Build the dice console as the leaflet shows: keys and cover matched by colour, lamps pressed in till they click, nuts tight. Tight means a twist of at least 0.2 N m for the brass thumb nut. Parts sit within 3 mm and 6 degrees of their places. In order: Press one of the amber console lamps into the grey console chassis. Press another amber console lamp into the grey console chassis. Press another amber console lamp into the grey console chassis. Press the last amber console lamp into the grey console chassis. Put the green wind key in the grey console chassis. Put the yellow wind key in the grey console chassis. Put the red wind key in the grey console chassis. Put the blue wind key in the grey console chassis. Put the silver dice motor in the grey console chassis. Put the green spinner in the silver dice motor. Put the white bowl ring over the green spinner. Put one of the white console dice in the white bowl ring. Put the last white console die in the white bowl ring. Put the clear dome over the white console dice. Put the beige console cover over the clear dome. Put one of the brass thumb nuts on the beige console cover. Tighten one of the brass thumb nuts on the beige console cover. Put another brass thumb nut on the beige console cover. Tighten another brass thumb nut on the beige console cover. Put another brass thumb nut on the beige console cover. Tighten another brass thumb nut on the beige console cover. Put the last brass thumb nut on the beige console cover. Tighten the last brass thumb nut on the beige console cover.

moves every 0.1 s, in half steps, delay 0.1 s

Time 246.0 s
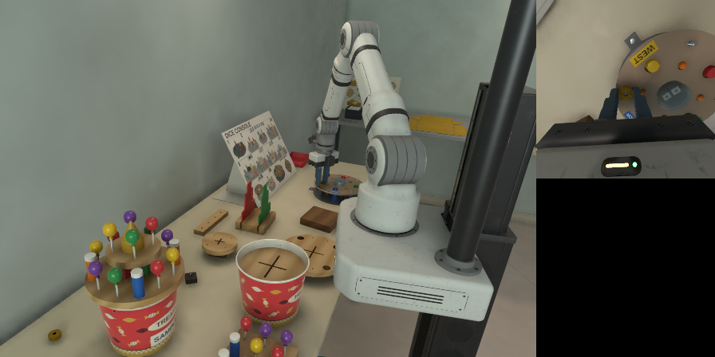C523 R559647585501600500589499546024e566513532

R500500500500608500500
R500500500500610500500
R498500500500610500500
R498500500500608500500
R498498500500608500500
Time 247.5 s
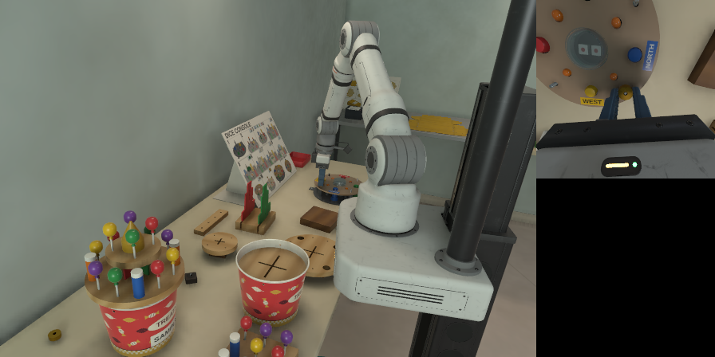C523 R559647585500600500478500402023e566513532

hold
R500500498500502500510
R500500498500502500509
hold
hold
R500490500
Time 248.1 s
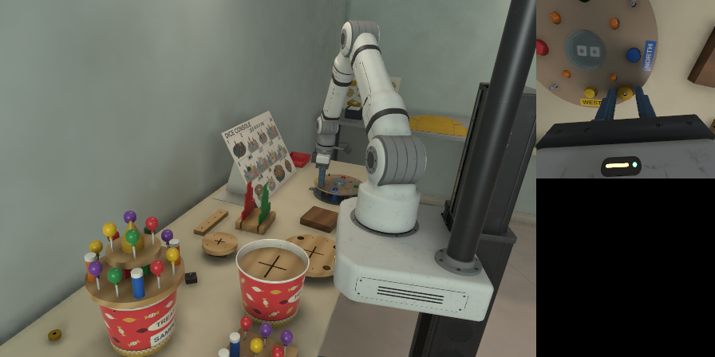C523 R559647585500600500477500403032e566513532

R500476500
R494456490500496500500
R485436474500488500500
R470424452500476500507
R456428431500466500500
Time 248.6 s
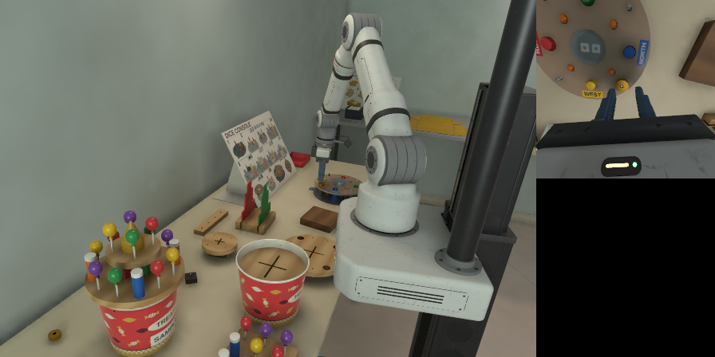C523 R557639583500600500481500402032e566506527

R443440417500460500500
R434452411500456500500
R428462412498454500500
R425468414498452500500
R421474415498452500500
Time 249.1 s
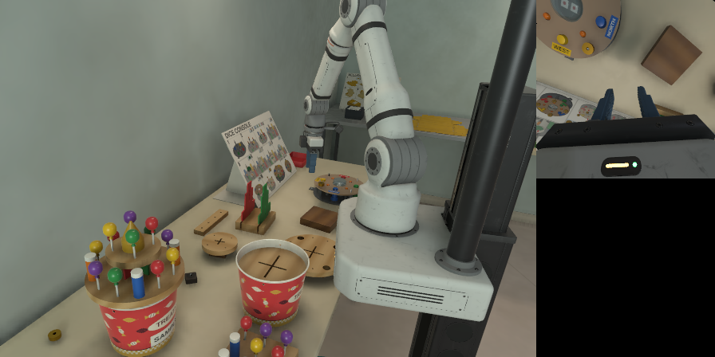C523 R542624562500600501517501401039e560492508

R418478416500452500500
R416484418500452500500
R414486419498454502500
R412488419498454502500
R412492419498454502500
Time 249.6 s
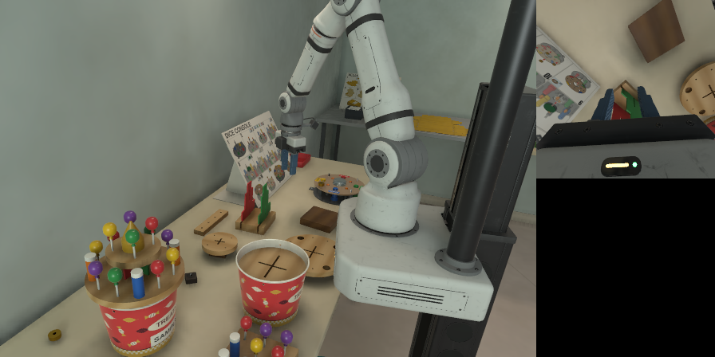C523 R520618540500600501557501418039e551486493

R410494418498454500500
R409496420498454500500
R409498420500452502500
R409502420500452502500
R409506420498454502500
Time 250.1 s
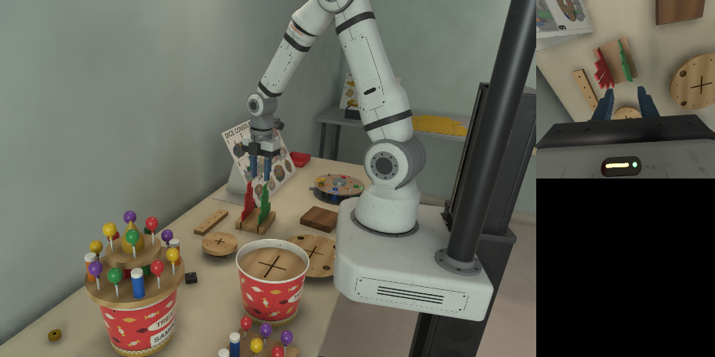C523 R497617519500600501586500449039e542485482

R406510424498454502500
R406512426498452502500
R406516428500452500500
R403522429500454500500
R400530433498454502500
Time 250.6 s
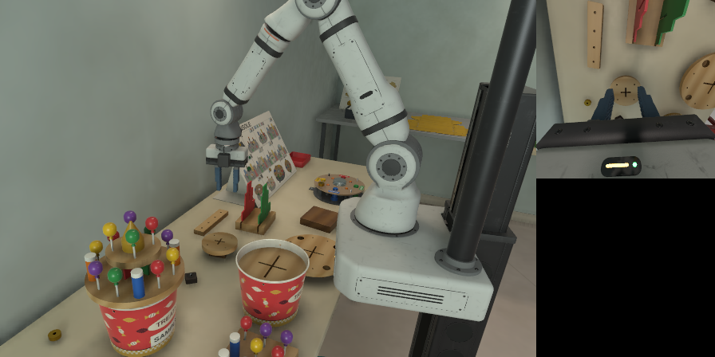C523 R473619499500600501599500489039e528490475

R401538439498454502500
R402546443500456502500
R405560448500458502500
R412574456500462502500
R425586467500470500500
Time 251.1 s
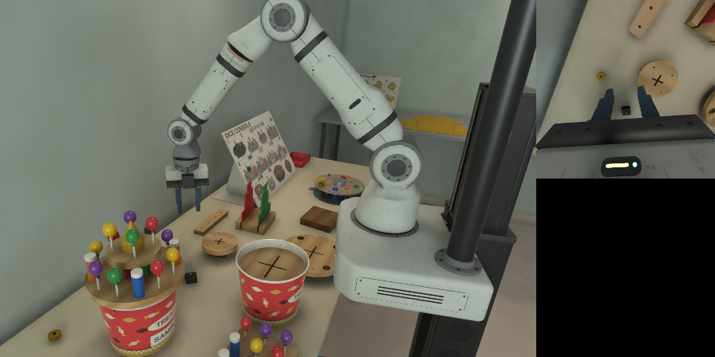C523 R448629483500600501595500530039e509503469

R446592476500478500500
R468584487498488502500
R485562495500494502500
R496536501500498502500
hold
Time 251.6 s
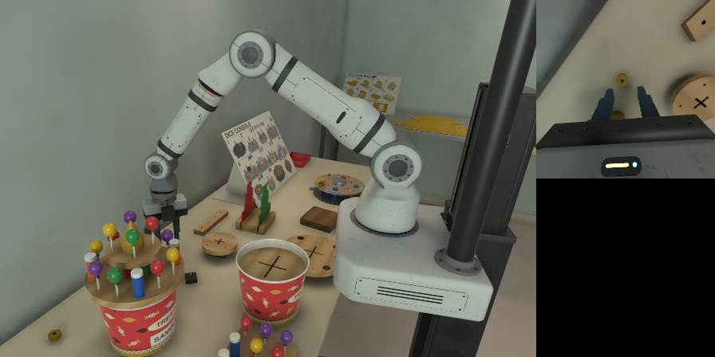C523 R435650477501600500589499546039e494520467

hold
R500500500
hold
R496508501
R491522504
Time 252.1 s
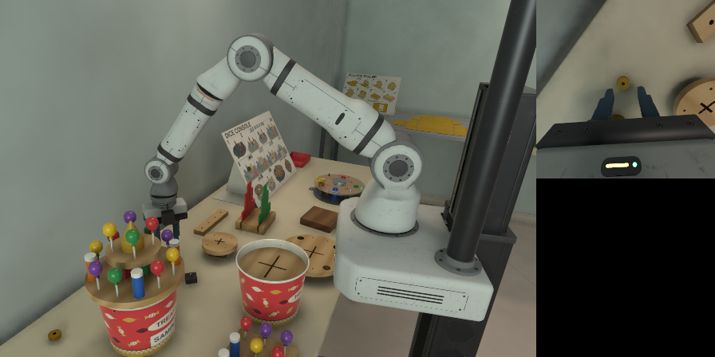C523 R435652477500600500589500546039e493522467

R490532506500498500500
R493534505
R498528502
hold
hold
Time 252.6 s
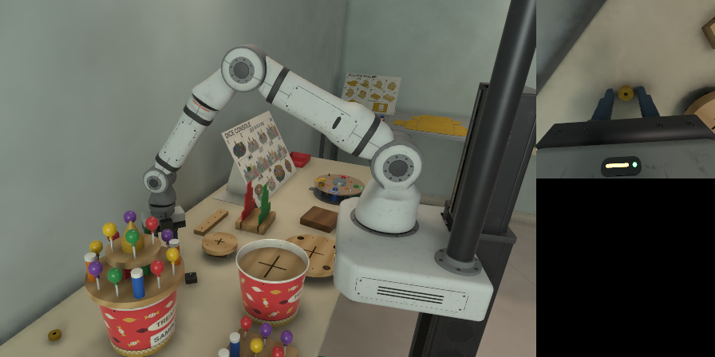C523 R433660478500600500588500547039e490528468

hold
R502500500500500500462
hold
hold
hold
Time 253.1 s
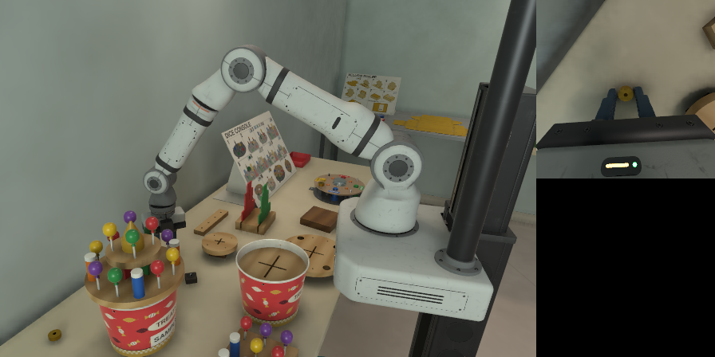C523 R433660478500600500588500547026e490528468

hold
hold
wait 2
R500484500
R504464501500498500500
R513438507500494500500
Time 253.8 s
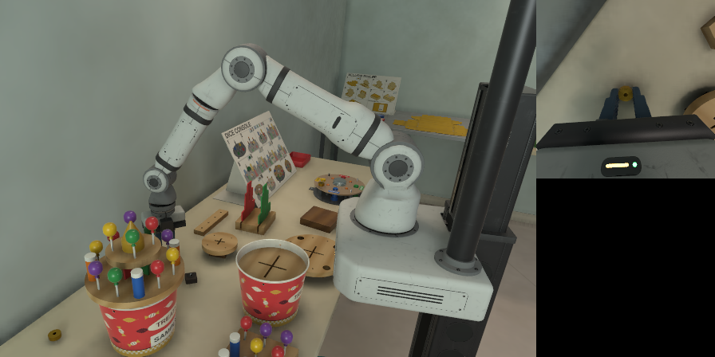C523 R433658478500600500588500547023e490527468

R525418516500490500500
R543406528500482500500
R561404540500474500500
R573412549500466500500
R580422553500464498500
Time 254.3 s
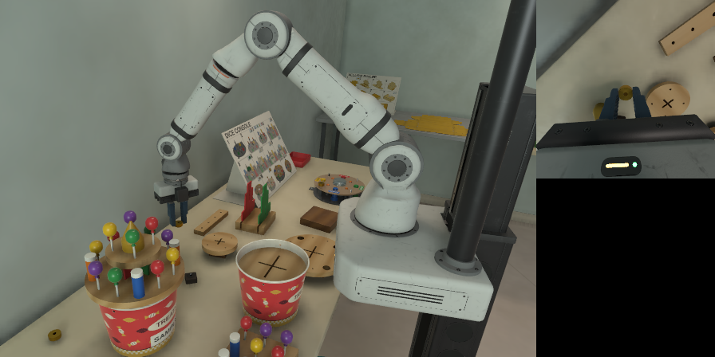C523 R444636485499600500579501561023e503510470

R586434556500462498500
R589444559500460498500
R592452564500458498500
R594458564500456498500
R596466567500456498500
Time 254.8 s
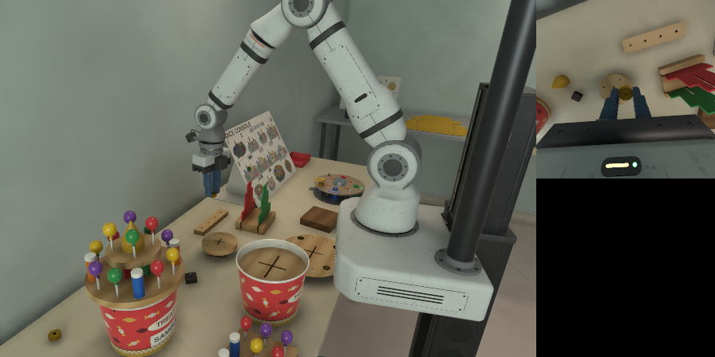C523 R467620500500600500552500585022e523493475

R595474569500456498500
R595480569500456498500
R597484569500456498500
R599490569502456500500
R597494571502456500500
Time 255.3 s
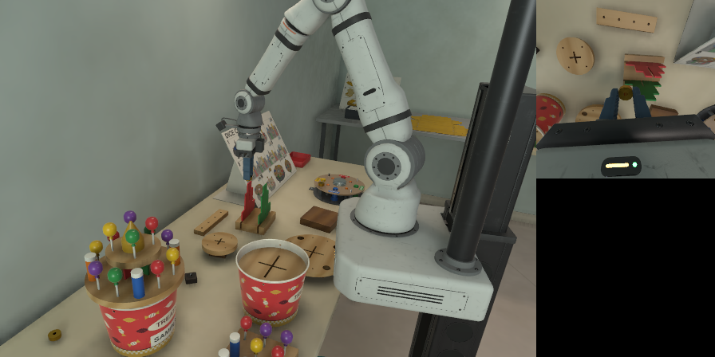C523 R493614518500600500515500599022e540485481

R597498571502456498500
R599504569500456498500
R602508568500456498500
R602512568500456498500
R600516566502456498500
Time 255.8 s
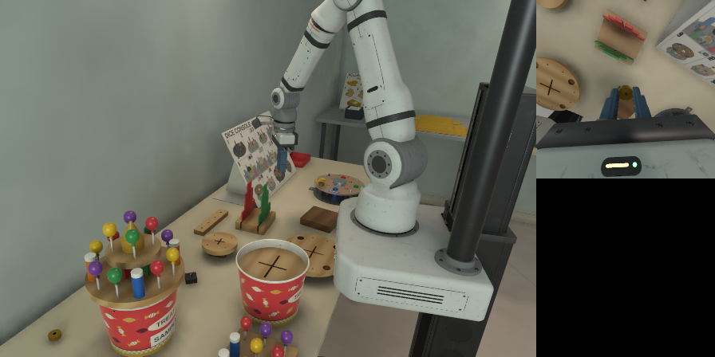C523 R519614536500600500475500597022e552483487

R601520564502458498500
R603524562500458498500
R603528560500458498500
R601532560500456500500
R602536558502456500500
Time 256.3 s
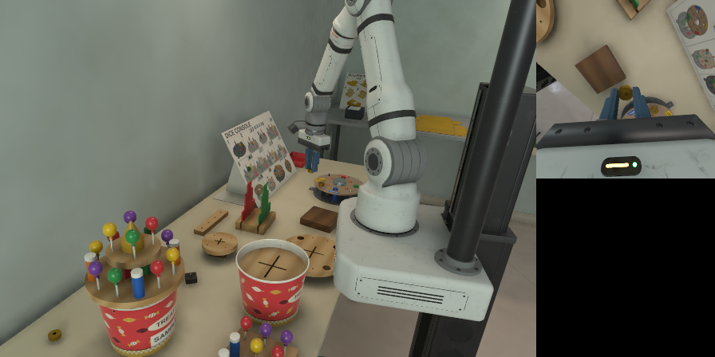C523 R546620552500600500440500580022e561486498

R602540558502458498500
R600544555502458498500
R598550555500458498500
R594556554500460498500
R585556550500464498500
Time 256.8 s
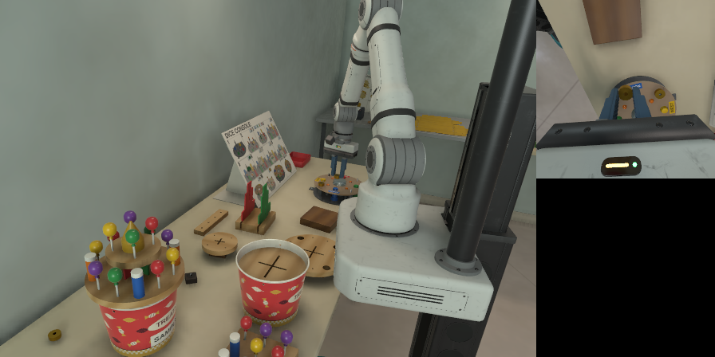C523 R572632566500600500414500551022e573494513

R570554542502468498500
R549544529502478500500
R529532517500488500500
R513516507500494498500
hold
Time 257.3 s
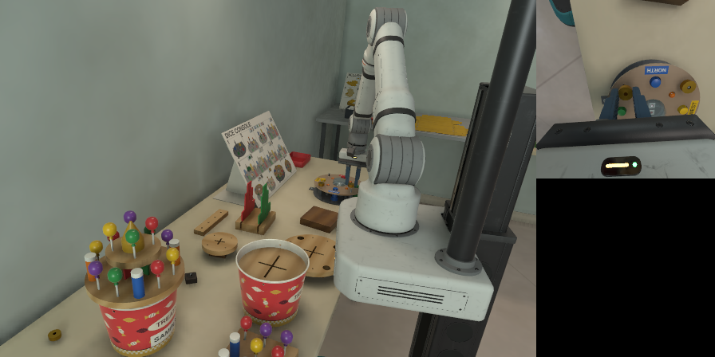C523 R586643574500600500405500532022e582504525

hold
hold
R502502500
R502504500
hold
R500504500
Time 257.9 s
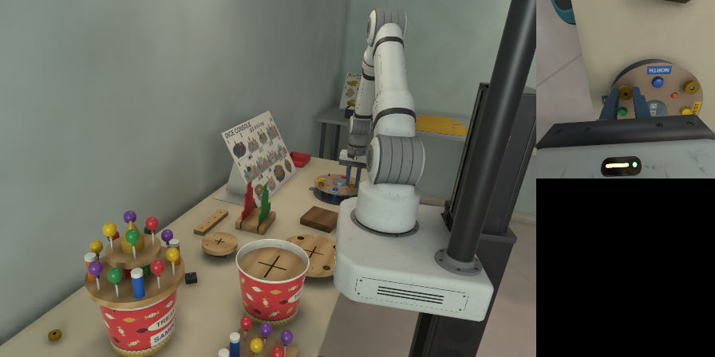C523 R586643574501600501405500532022e582505526

R500504500
R500504500
R500506500
R500508500
R500510500
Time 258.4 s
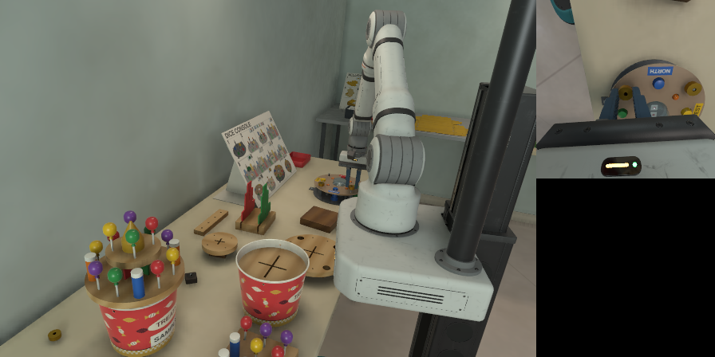C523 R586645574501600501405500532022e582506527

R500510500
hold
R500502500
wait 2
R500502500500548500500
R500502500500598500500
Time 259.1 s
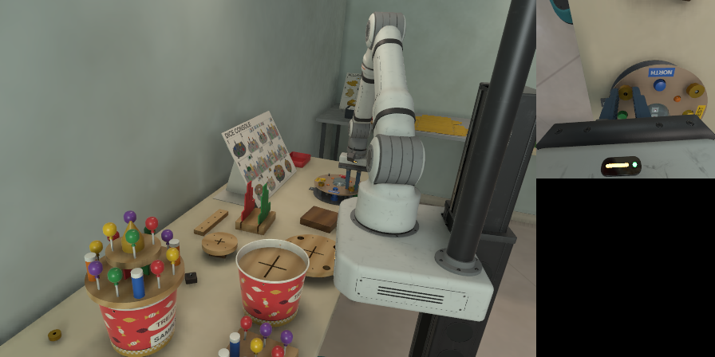C523 R586646574501600501405500532022e582507528

R500502500500620500500
R500502500500622500500
R500502500500622500500
R500502500502622500500
R500502500502624500500
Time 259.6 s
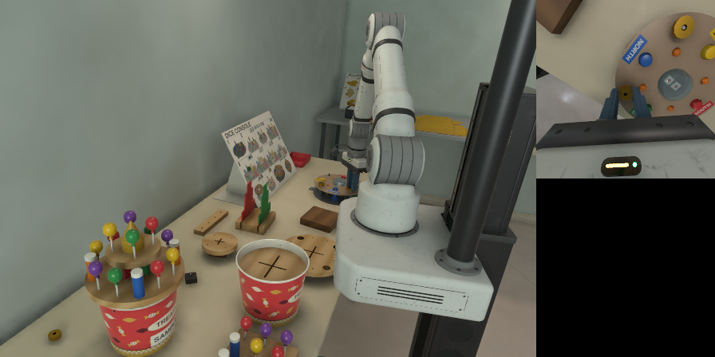C523 R586646574501600501475500597023e582507528

R500502500500624500500
R500502500500622500500
R500500500500622500500
R500500500500622500500
R500500500500620500500
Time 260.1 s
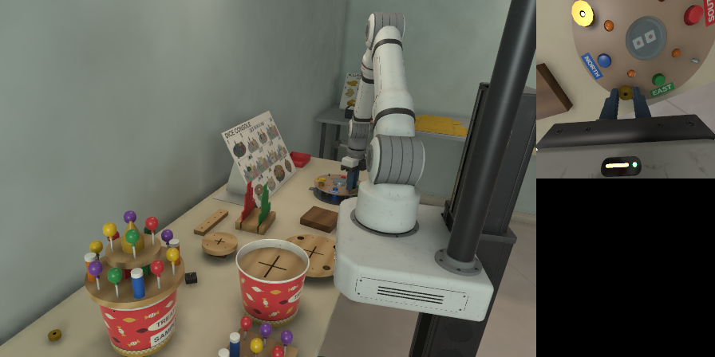C523 R586646574501600500576499565022e582507528

R500500500500620500500
R500500500502622500500
R500500500502622500500
R500500500500620500500
R500500500500620500500
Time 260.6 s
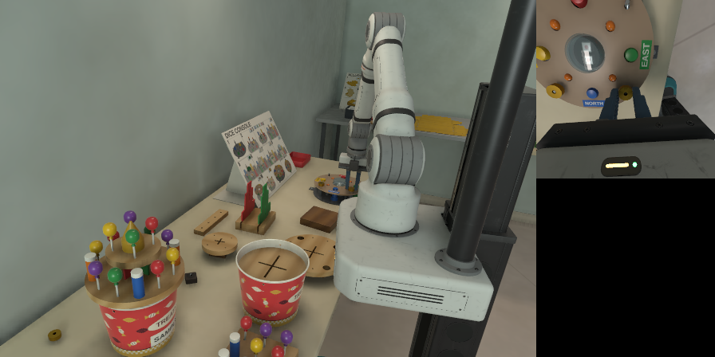C523 R586646574501600500592500461023e582507528

R500500500502622500500
R500500500500622500500
R500500500500622500500
R500500500502622500500
R500498500502622500500
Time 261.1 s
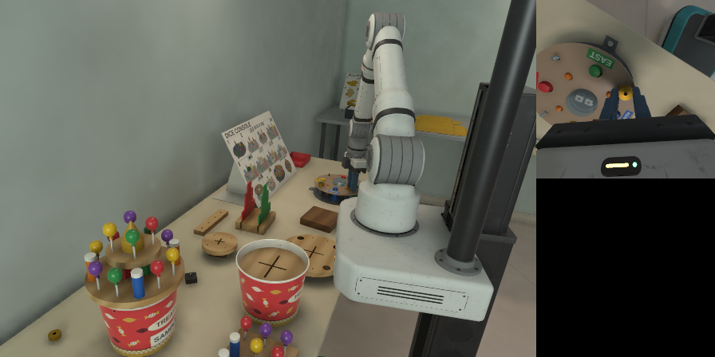C523 R586646574500600500506500400022e583507528

R500498500502620500500
R500498500502620500500
R500498500500622500500
R500498500500614500500
R500498500500572500500
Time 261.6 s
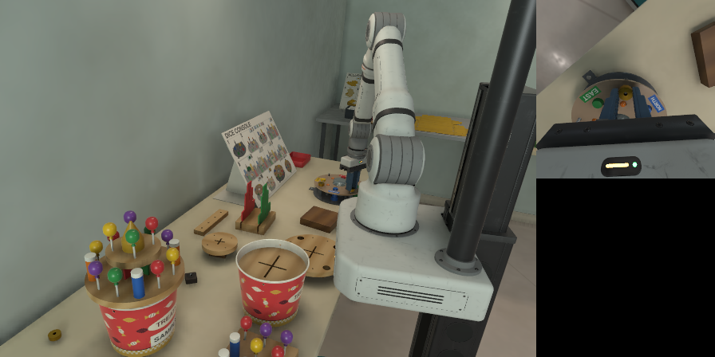C523 R586646574500600501414500449022e583507528

R500498500500528500500
hold
hold
R500498500500500500510
R500498500500500500508
hold
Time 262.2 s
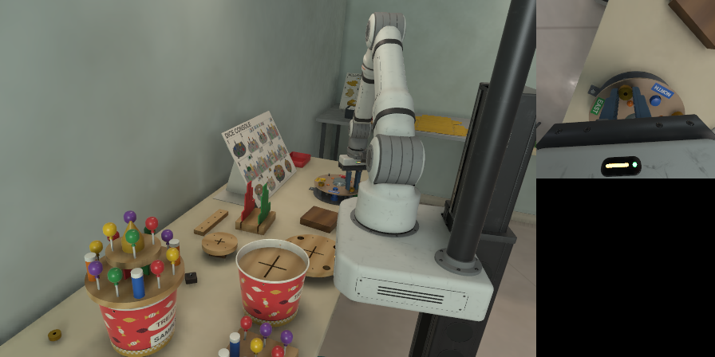C523 R586646574500600501402500480022e583507528

hold
R500500500500492500500
R500500500500454500500
R500500500500410500500
R500500500500388500500
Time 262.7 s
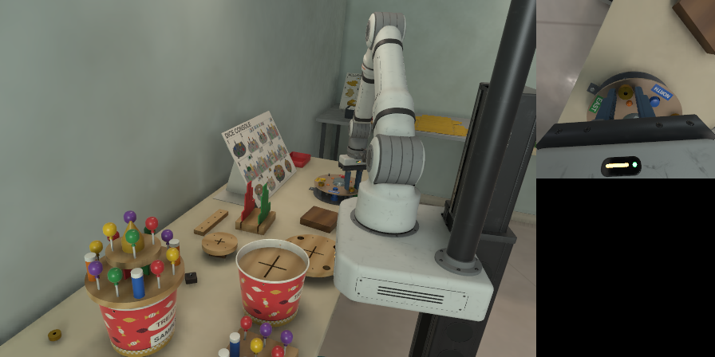C523 R586646574500600501406500467030e583507528

R500500500500384500500
R500500500500384500500
R500500500500384500500
R500500500500384500500
R500500500500384500500
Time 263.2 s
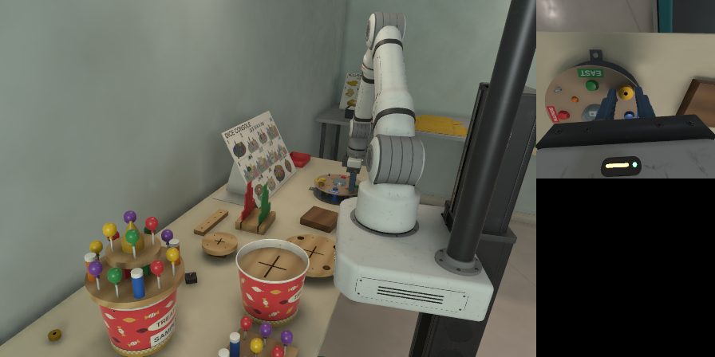C523 R586646574500600501481501402030e583507528

R500500500500384500500
R500500500500384500500
R500500500500384500500
R500500498500386498500
R500500498500386498500
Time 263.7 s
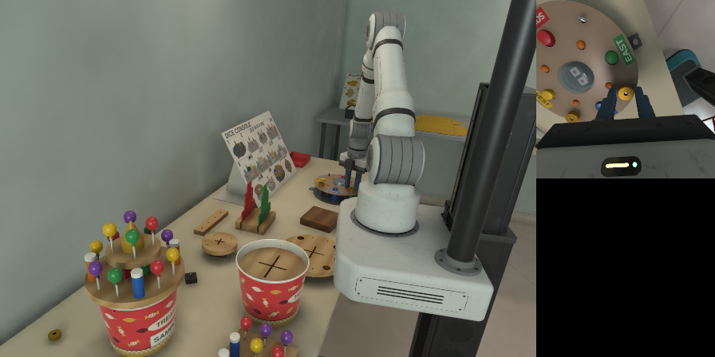C523 R586646574500600500576500435030e583507528

R500498500498384500500
R500498502498384500500
R500500500500384500500
R500500500500384500500
R500500500500384500500
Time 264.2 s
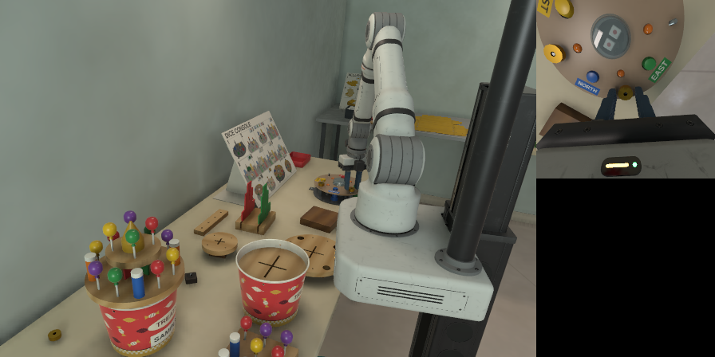C523 R586646574501600500594499534030e582507528

R500500500500384500500
R500500500500384500500
R500500500500384500500
R500500500500384500500
R500500500500384498500
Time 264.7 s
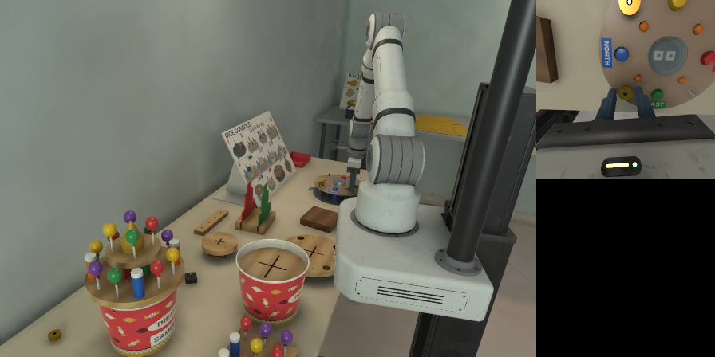C523 R586646574500600501516499599030e583507528

R500498500500384500500
R500498500500384500500
R500500500500392500470
R500500500500432500500
R500500500500474500500
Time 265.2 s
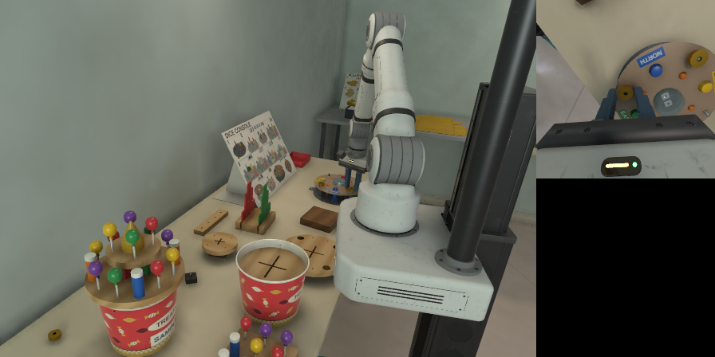C523 R586646574501600501423500564030e582507528

hold
hold
hold
R500500500500508500500
R500500500500548500500
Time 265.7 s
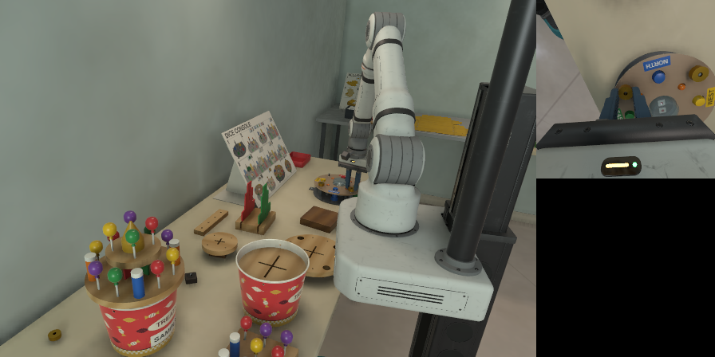C523 R586646574500600501416500555022e582507528

R500500500500590500500
R500500500500612500500
R500500500500616500500
R500500500500616500500
R500500500500616500500
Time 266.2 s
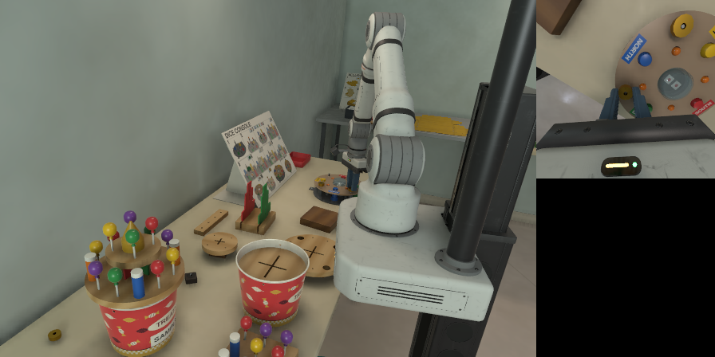C523 R586646574501600501476500597022e582507528

R500500500500616500500
R500500500500616500500
R500500500500616500500
R500500500500616500500
R500500500500616500500
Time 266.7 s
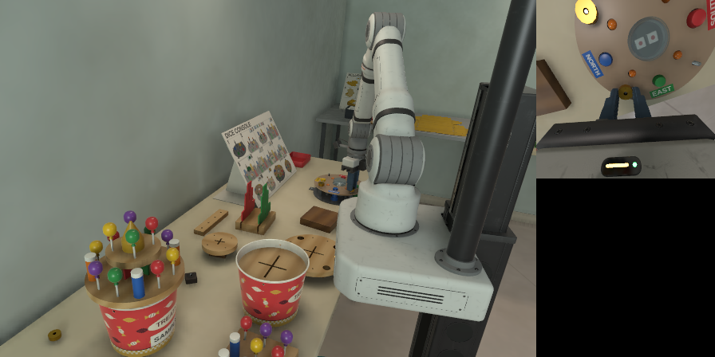C523 R586646574501600500573500568022e582507528

R500500500500616500500
R500500500500616500500
R500500500500616500500
R500500500500616500500
R500500500500616500500
